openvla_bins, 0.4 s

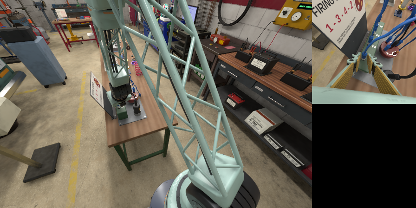R -287 -3 869, -34 22 92, 81 -42 40, 27. Camera 1585, 0 -70 -72

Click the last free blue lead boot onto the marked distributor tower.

132 126 118 128 128 128 39
